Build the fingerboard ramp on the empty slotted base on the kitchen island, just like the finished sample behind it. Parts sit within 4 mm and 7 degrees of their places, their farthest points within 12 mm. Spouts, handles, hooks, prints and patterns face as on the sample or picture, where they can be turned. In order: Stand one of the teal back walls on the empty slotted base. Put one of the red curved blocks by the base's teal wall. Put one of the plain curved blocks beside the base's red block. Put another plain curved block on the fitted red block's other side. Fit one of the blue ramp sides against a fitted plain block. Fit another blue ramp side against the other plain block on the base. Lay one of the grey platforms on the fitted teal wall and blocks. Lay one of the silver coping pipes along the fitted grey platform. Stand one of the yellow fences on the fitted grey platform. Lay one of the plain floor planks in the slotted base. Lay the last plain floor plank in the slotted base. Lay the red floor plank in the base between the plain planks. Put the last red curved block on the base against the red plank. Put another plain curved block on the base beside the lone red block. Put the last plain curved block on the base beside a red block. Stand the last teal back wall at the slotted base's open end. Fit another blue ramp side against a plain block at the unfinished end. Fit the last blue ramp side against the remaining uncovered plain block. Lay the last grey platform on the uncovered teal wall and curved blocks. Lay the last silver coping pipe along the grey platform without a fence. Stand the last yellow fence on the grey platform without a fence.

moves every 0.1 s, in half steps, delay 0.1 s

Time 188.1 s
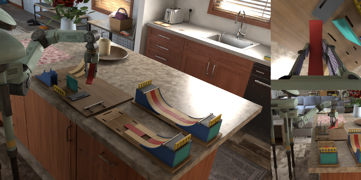C527 R452680636499600503400499504036e371640667

R553514404500470500500e590508474
R555514403502472499500e588500465
R553514404502472499500e588504461
R552512405500472497500e588512458
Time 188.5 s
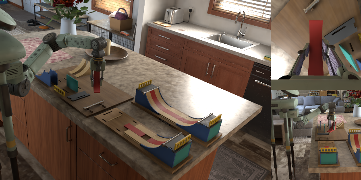C527 R462683618499600503401499485036e390641661

R553514404499472498500
R555514403500472500500
R553512404500472500500e579506435
R555512405502472499500e580522434
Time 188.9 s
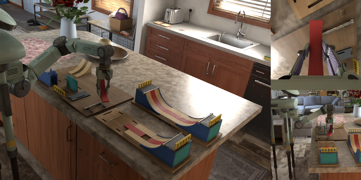C527 R474686596498600504407499463036e407642650

R555514405500472497500e574518428
R553514404500472497500
R552512405500472500500
R551510411500472500500
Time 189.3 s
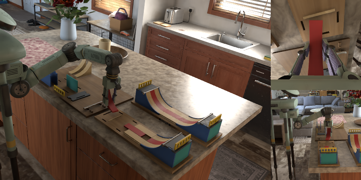C527 R485689576497600504416500445036e423645635

R546510421499476498500
R533508441500482497500
R522506462500488497500
R511502482
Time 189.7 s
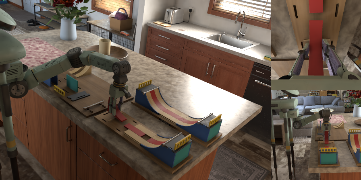C527 R494692559496600504427500432036e432646618

hold
hold
hold
hold
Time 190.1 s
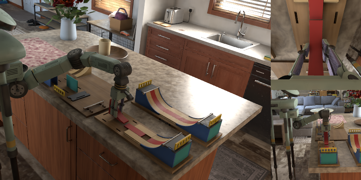C527 R496692557497600504429500430036e433646616

hold
R500508500
R500518500500500503500
R505518496
R510512490
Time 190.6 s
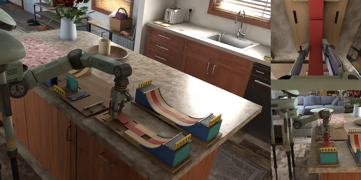C527 R496694557496600504429499430036e434647616

R514504485
R516500481
R519500481
R519500481
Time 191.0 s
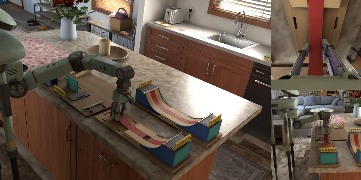C527 R499695553495600504429499430036e436649612

R519500481
R517498483
R514500485499500498500
R508502491498500497500
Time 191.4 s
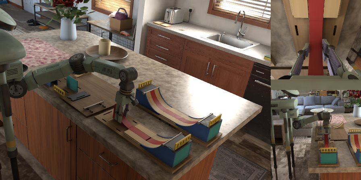C527 R503695550495600504429499430036e437650606

R503504498496500495500
R500504500496500495500
R498506501495500496500
hold
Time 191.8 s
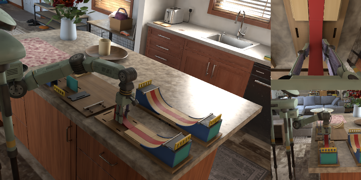C527 R503696549498600501429500430036e437650607

R498502501499500498500
R500502500500500500510
R500502500500500500509
hold
